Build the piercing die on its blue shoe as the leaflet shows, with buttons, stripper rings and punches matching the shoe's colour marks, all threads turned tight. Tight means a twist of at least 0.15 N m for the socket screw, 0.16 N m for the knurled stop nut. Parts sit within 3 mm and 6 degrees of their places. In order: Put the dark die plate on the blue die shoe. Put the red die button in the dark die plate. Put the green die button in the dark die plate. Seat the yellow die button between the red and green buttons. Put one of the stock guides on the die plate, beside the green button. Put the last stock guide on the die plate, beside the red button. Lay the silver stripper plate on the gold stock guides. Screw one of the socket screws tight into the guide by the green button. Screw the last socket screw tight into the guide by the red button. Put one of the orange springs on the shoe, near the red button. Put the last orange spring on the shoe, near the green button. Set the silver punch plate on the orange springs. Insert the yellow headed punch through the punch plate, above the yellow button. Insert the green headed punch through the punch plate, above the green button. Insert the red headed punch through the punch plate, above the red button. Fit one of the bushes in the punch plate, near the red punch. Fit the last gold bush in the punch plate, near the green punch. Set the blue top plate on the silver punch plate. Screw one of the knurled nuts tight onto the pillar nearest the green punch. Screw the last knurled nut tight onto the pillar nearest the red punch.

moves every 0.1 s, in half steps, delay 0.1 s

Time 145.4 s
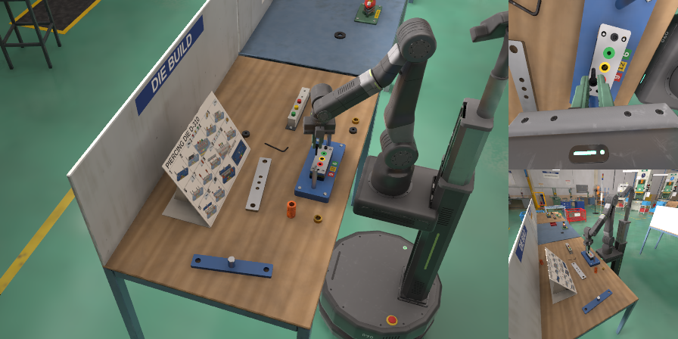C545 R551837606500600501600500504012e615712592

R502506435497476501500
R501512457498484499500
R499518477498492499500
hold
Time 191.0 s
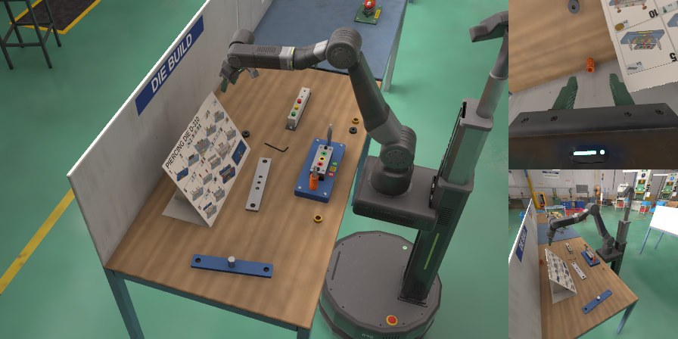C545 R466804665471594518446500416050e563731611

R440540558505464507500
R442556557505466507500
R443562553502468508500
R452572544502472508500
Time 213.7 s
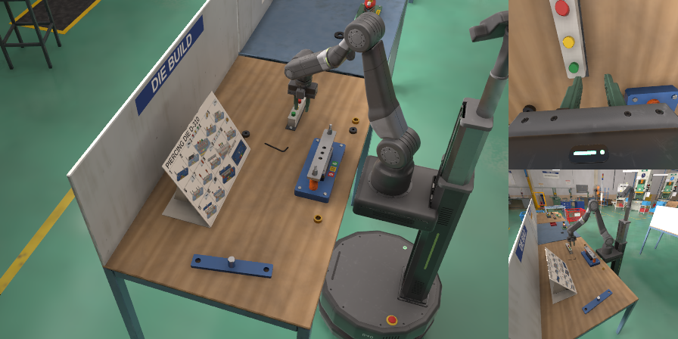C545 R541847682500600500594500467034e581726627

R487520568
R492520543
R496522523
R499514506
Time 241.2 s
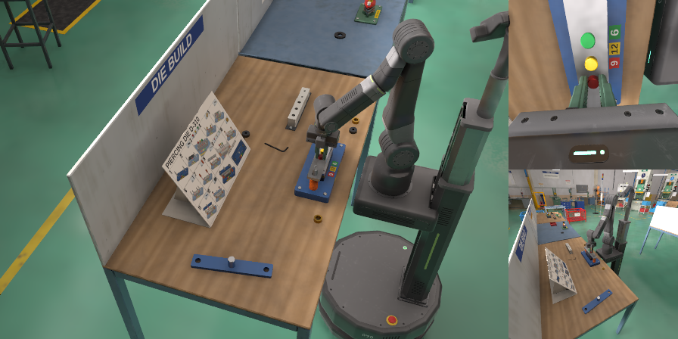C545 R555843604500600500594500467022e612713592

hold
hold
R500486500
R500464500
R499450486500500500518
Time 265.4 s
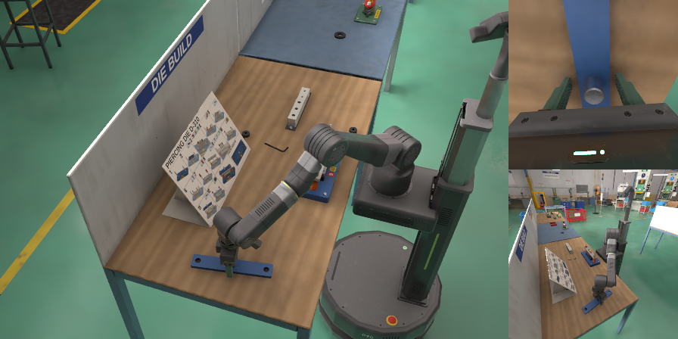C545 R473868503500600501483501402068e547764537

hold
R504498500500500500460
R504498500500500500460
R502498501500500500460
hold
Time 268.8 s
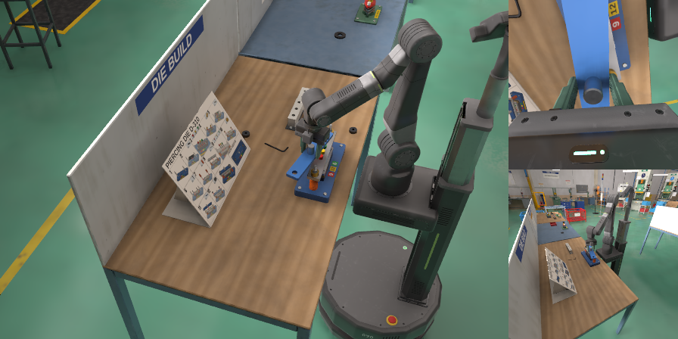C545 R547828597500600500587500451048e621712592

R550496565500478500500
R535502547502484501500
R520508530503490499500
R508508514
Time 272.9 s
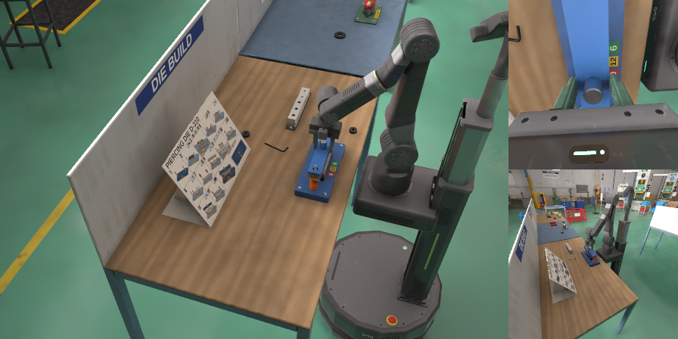C545 R557840611500600501594500467048e616712592

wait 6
R501502498500500500512
hold
hold
hold
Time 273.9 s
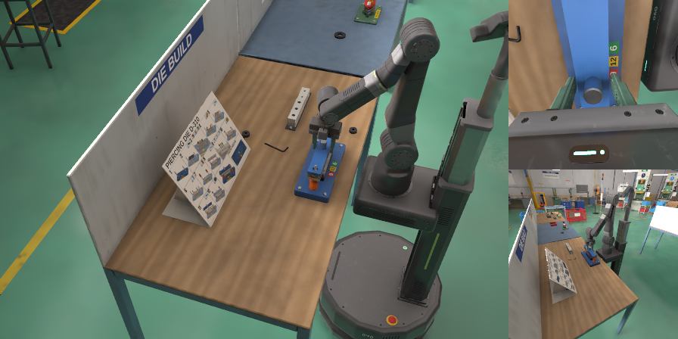C545 R557840611500600501594500467060e616712592

hold
hold
R502488501
R500464500
R506452515500498500490
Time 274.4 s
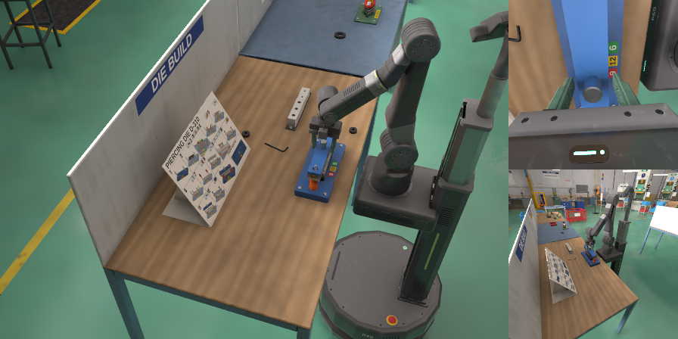C545 R557838611500600501594500467060e617712592

R517458544500490500500
R527472570500484500500
R533484583500482500500
R540494587500480500500
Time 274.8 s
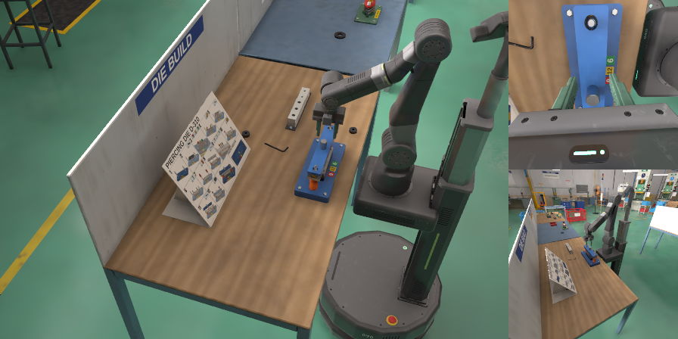C545 R561830621500600500597500475050e626712591

R545498587501478498500
R549504585501478498500
R551516580503480499500
R552534571503480499500
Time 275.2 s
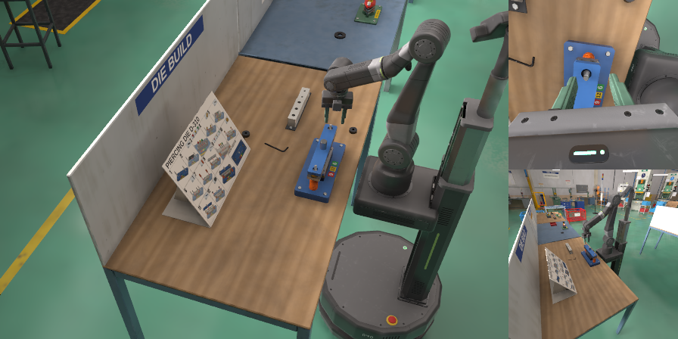C545 R571830640500600499600500490050e623712591

R550552563501482498500
R548564557501484498500
R547568554503484499500
R550568549503484499500
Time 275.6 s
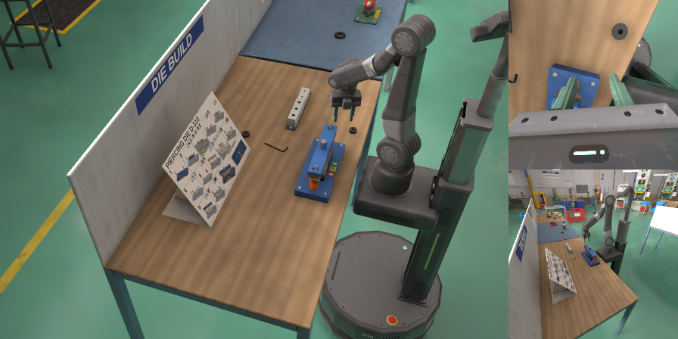C545 R582842654500600500600500504050e613713599

R553568548500484500500
R549566544500486500500
R542560535501488498500
R531548522503492499500
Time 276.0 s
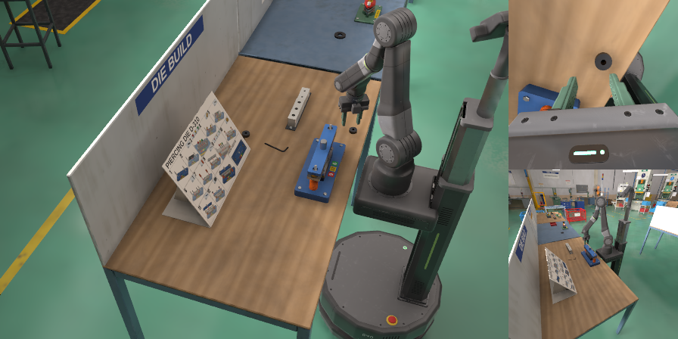C545 R594857664500600500599500516050e602718621

R518538513503496499500
R509524505
R503510499
R501502498500500500500
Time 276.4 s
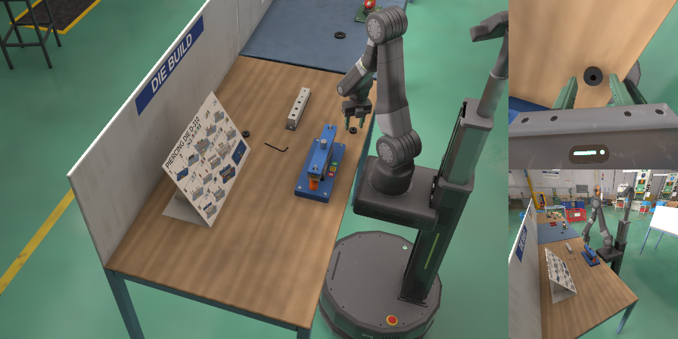C545 R596863667500600500598500518050e600720627

hold
hold
R499514497
R498526499
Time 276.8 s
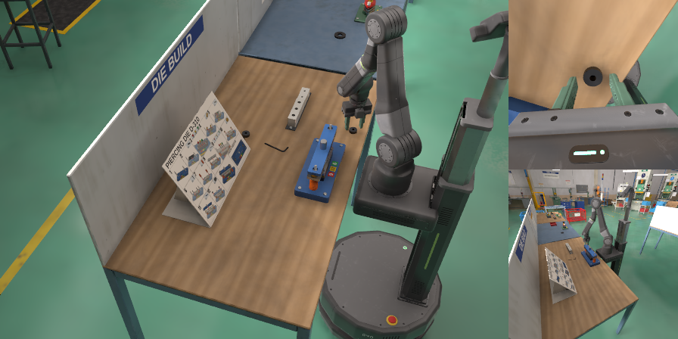C545 R596864666500600500598500518050e599721629

R497524501
R500516500
hold
hold
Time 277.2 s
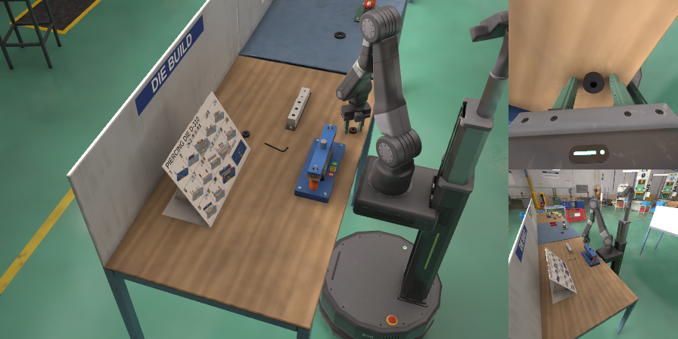C545 R596869667500600500598500518050e596723633

R498498499
hold
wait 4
R500498496
hold
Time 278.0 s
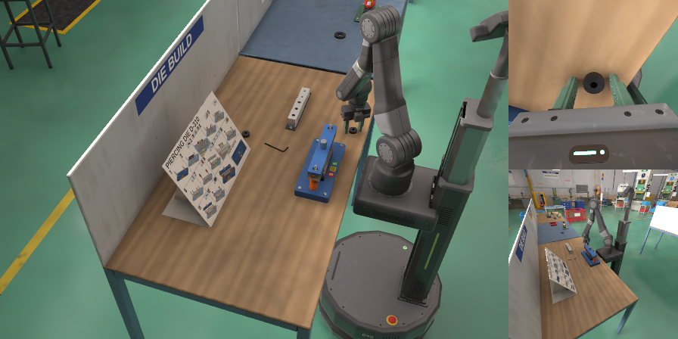C545 R596868667500600500598500518050e596723633

R501500498
hold
R500500500500500500460
R499498497500500500460
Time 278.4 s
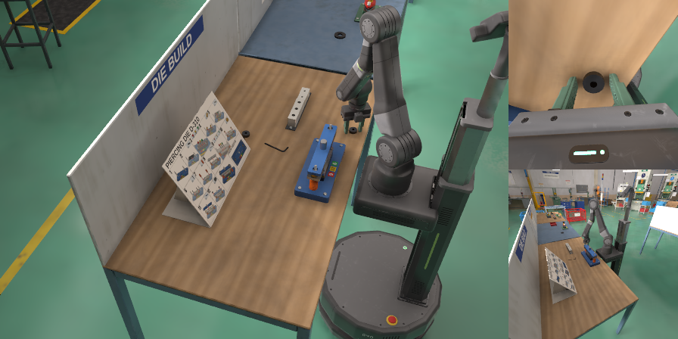C545 R596868667500600500598500518050e596723633

R499498497500500500460
hold
R501500498500500500460
R501500498500500500490
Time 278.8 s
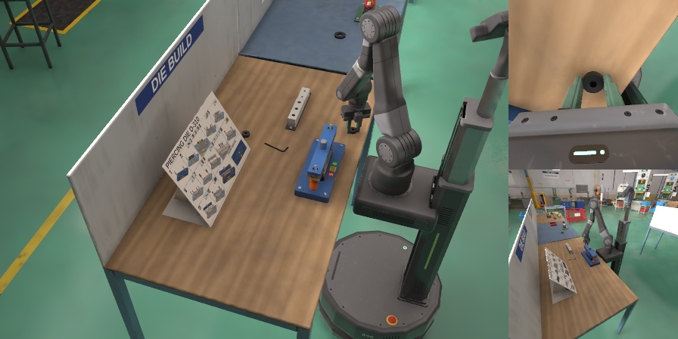C545 R596868666500600500598500518031e596723633

R501492498500500500490
R501478498500500500490
R493460492500496500500
R483440481500490500500
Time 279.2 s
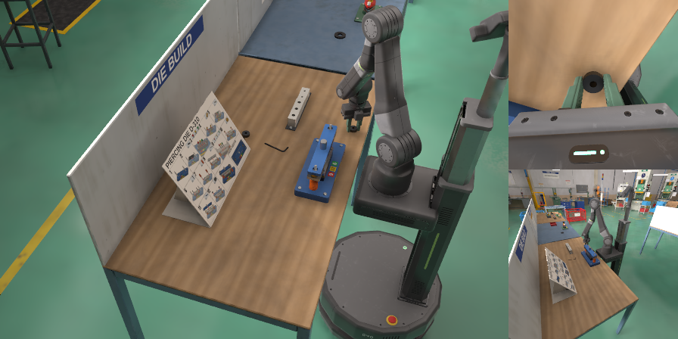C545 R596865666500600500598500518031e598722631

R471430470500484500500
R462428458500480500500
R457430455500478500500
R455432454500478500500
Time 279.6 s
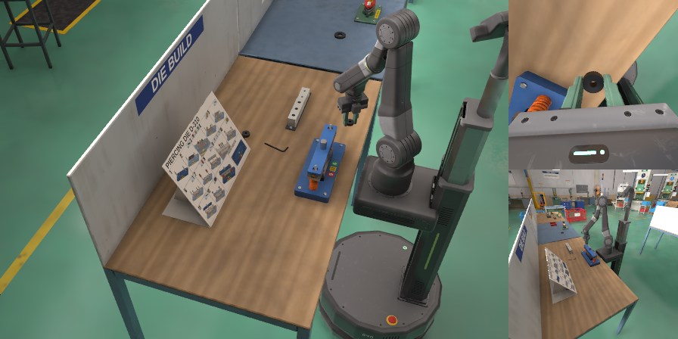C545 R589850659500600501595499530031e605715613

R455434454499476502500
R455434454499476502500
R451436452498476499500
R449442448498474499500
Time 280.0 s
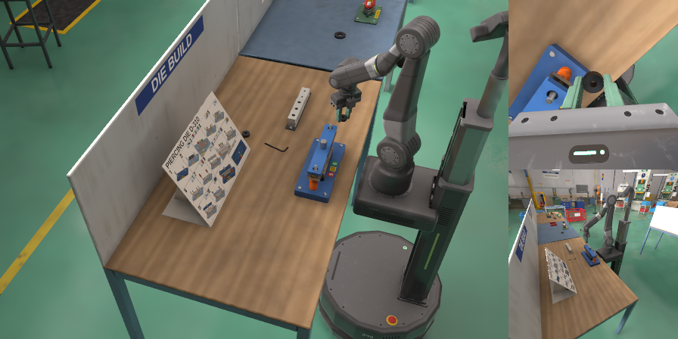C545 R578834648501600501587499549031e618712594

R448458450499474502500
R452478455499476502500
R464498466498482499500
R479514481498490499500
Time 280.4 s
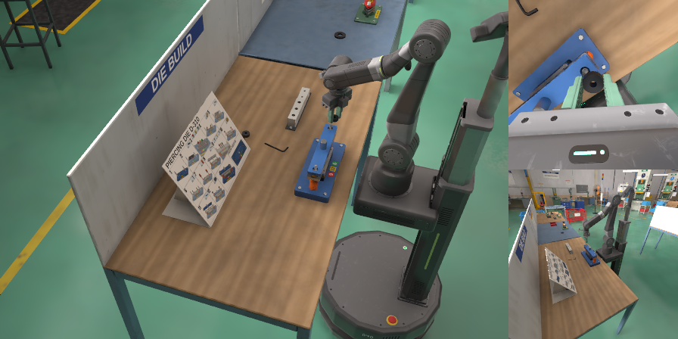C545 R569828639500600501578499562031e623712591

R491516492499496502500
R497508498
hold
hold
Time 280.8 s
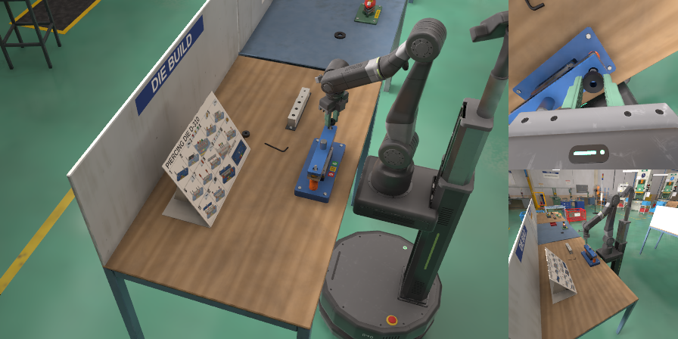C545 R567831637500600500576500565031e621712592

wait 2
R500500500
hold
R499500502
hold
R500500500
hold
R500502500
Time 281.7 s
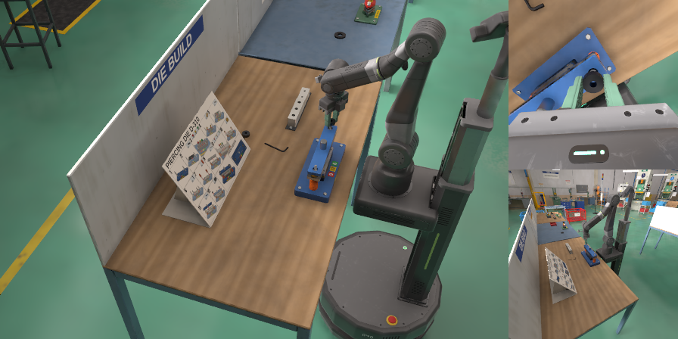C545 R567831638500600500576500565031e621712592

R500504500
R500506500
R500508500
R500510500
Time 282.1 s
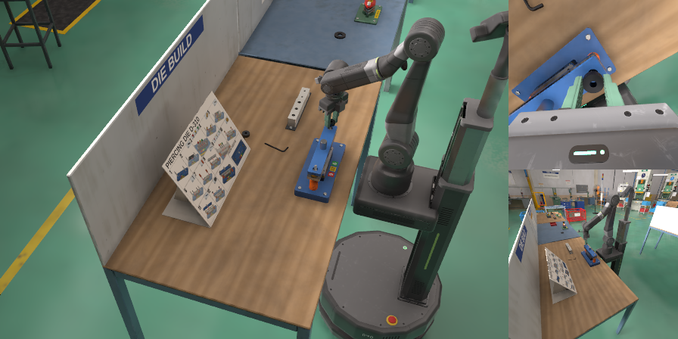C545 R567832638500600500576500565031e620712593

R500510500
R500508500
R500508500
R501506498
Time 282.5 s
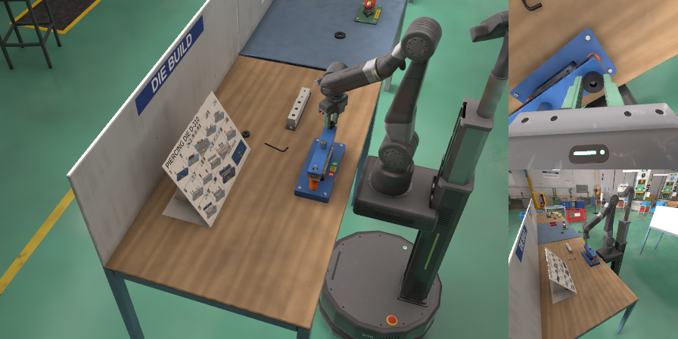C545 R567834638500600500576500565031e618712594

R500504500
R500502500
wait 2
R500502500500544500500
R500502500500590500500
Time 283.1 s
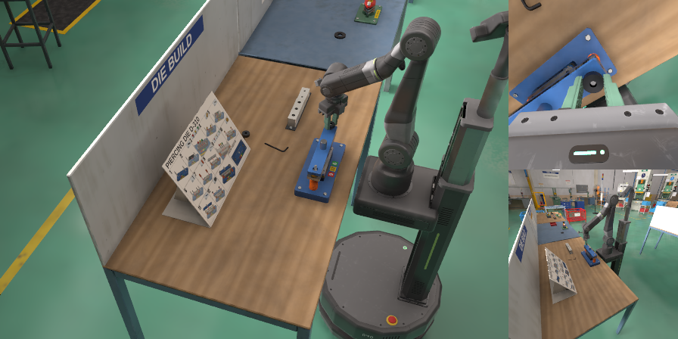C545 R567835638500600500579500561031e617712594

R500502500500606500500
R500502500500608500500
R500502500500608500500
R500502500500608500500
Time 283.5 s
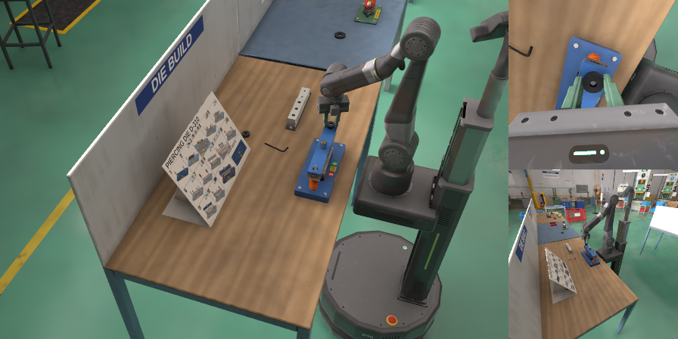C545 R567835638500600500599500487031e617712594

R500502500500608500500
R500502500500608500500
R500502500500608500500
R500502500500608500500
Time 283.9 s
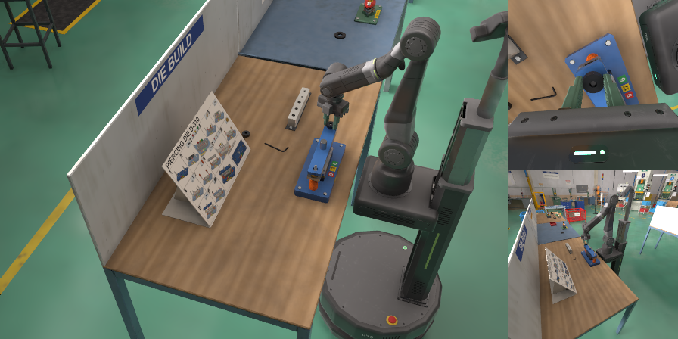C545 R567835638500600500560500420031e617712594

R500502500500610500500
R500502500500610500500
R500502500500608500500
R500502500500608500500
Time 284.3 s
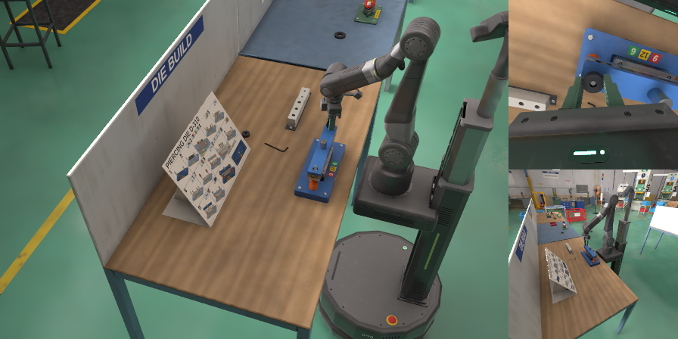C545 R567835638500600500492500400031e617712594

R501502498500608500500
R501502498500608500500
R501500498500608500500
R501500498500608500500
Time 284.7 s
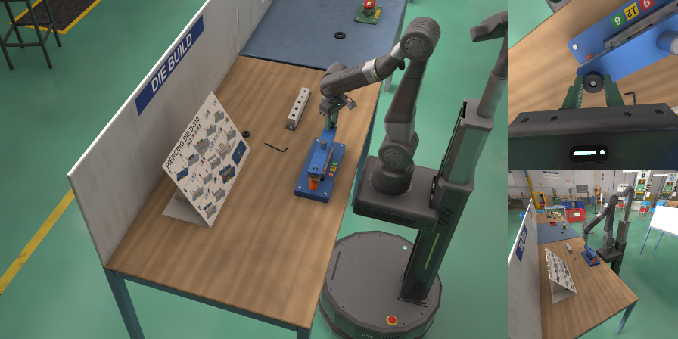C545 R567835638500600500423500436031e617712594

R501500498500608500500
R501500498500608500500
R501500498500608500500
R501500498500608500500
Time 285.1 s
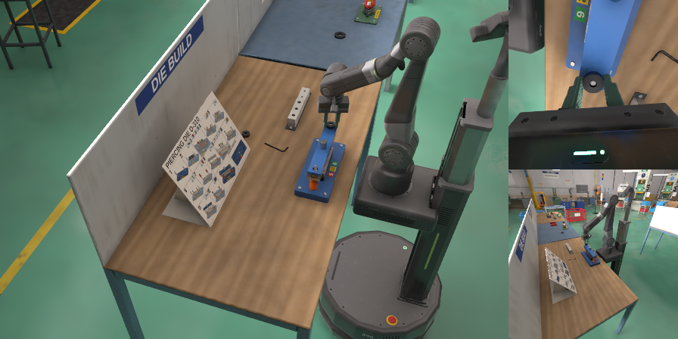C545 R567835638500600500403500523031e617712594

R500500500500606500500
R500500500500606500500
R500500500500606500500
R500500500500608500500
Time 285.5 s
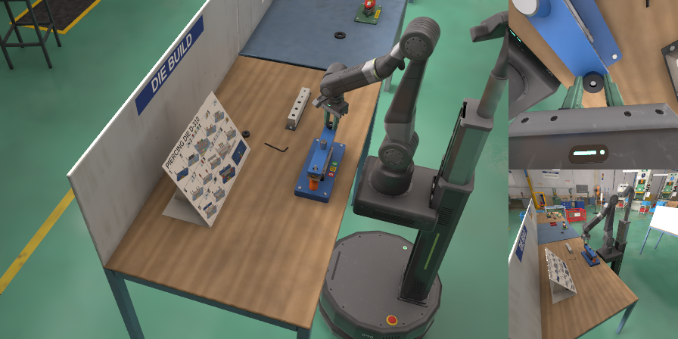C545 R567835638500600500441500580031e617712594

R500500500500608500500
R500500500500600500511
R500500500500562500500
hold
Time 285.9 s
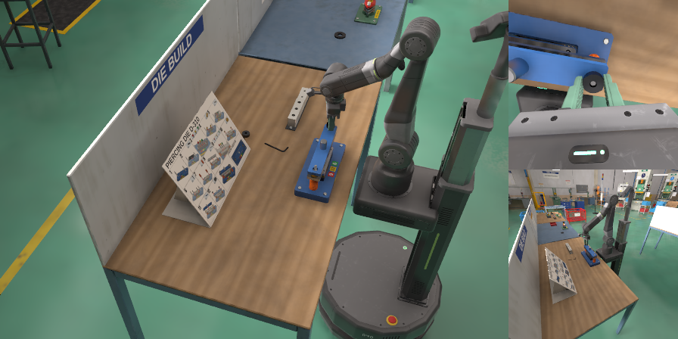C545 R567835638500600500521500598031e617712594

hold
R500500500500500500500
hold
R500500500500498500500
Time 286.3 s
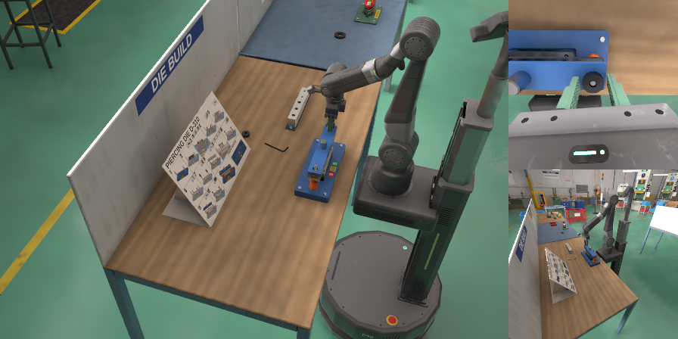C545 R567835638500600500525500597042e617712594

R500504500500484500500
R498506499500464500500
R498504499500434500500
R500500500500406500500
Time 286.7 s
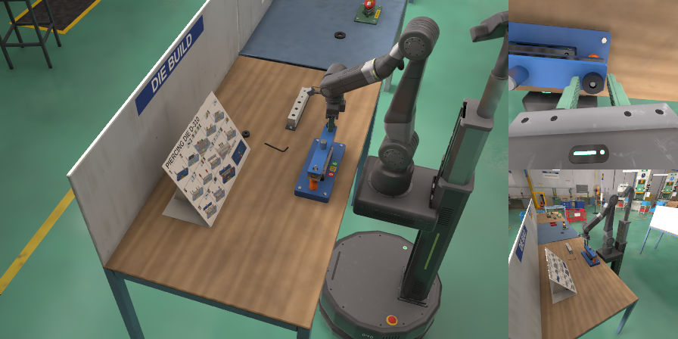C545 R567836638500600500505500600042e616712595

R500500500500394500500
R500500500500392500500
R500500500500392500500
R500500500500392500500
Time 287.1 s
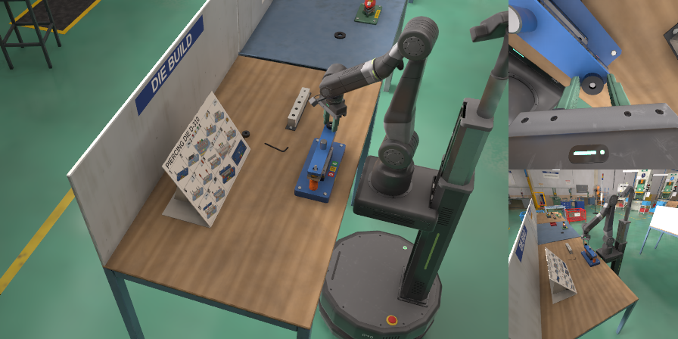C545 R567836638500600500432500574042e616712595

R500500500500394500500
R501500498500394500500
R501500498500392500500
R500498500500392500500
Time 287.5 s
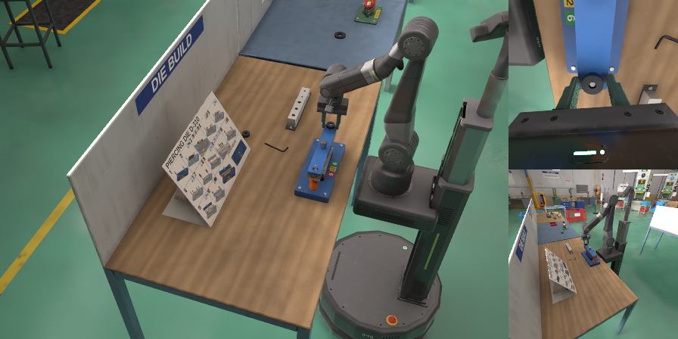C545 R567836638500600500400500502042e616712595

R500498500500392500500
R500500500500392500500
R500500500500392500500
R500500500500392500500
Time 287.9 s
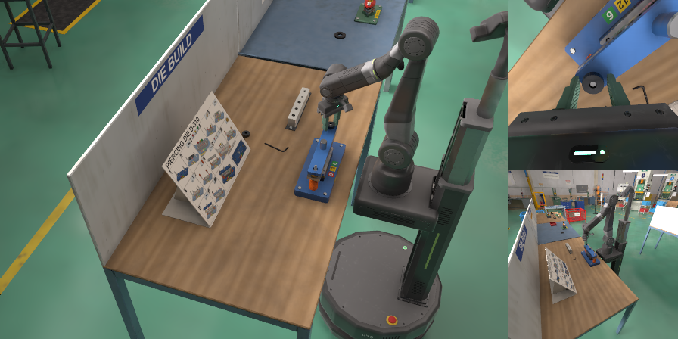C545 R567836638500600500423500436042e616712594

R501500498500392500500
R501500498501392498500
R500500500501392498500
R500500500500392500500
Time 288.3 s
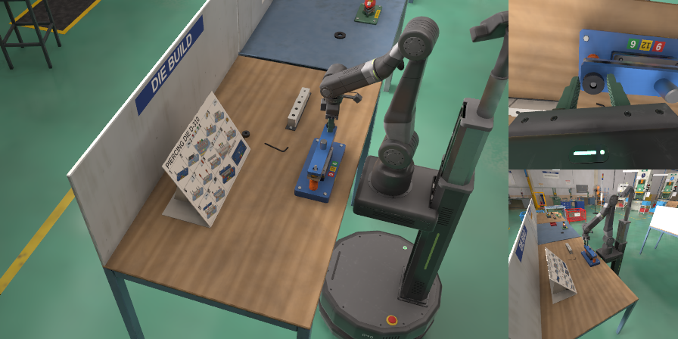C545 R567836638500600500505500400042e616712595

R500500500500392500500
R500500500500394500500
R500500500500394500500
R500498500500392500500
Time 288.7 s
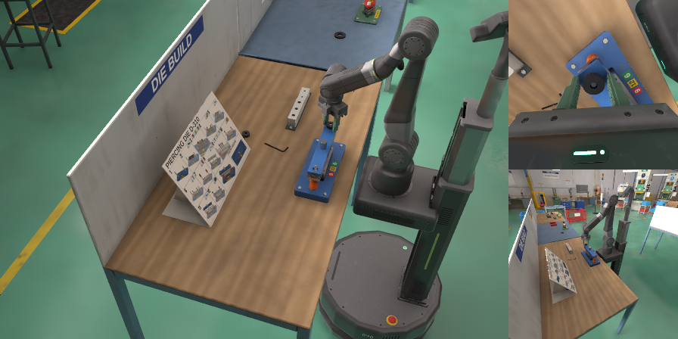C545 R567836638500600500569500427042e616712595

R501498498500392500500
R500500500500392500500
R500500500500392500500
R500500500500392500500
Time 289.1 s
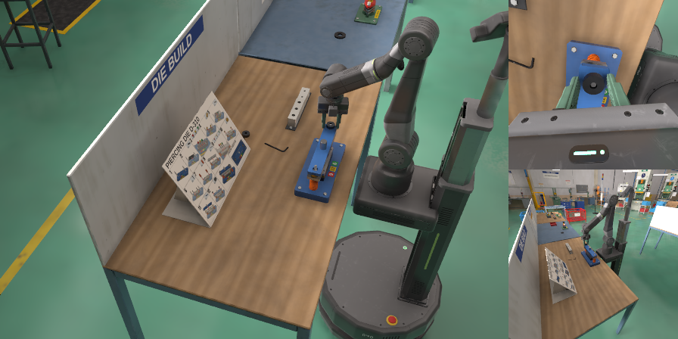C545 R567836638500600500599500511042e616712595

R500500500500392500500
R500500500500400500500
R500500500500438500500
R501500498500478500500
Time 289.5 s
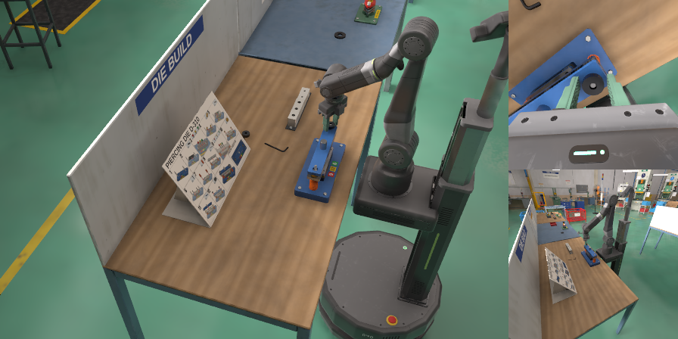C545 R567836638500600500565500576042e616712595

hold
R500498500500500500460
R500498500500500500460
R500500500500500500460
